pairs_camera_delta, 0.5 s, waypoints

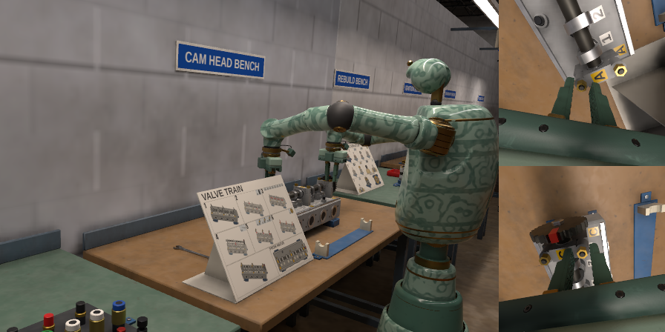R 347 52 1911, -5 99 16, 82 14 -55, 23. L 71 83 1617, -6 98 17, 27 18 -95, 23. Base. Camera 534, 6 -99 -16

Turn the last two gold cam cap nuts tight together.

R: position x=+3 y=-22 z=+1 rotation rx=+0.0 ry=-0.1 rz=+0.0 grip=-1 | L: position x=+2 y=-25 z=-5 rotation rx=-0.1 ry=+0.2 rz=+0.0 grip=-1 | base forward=+0 left=+0 turn_left=+0.0
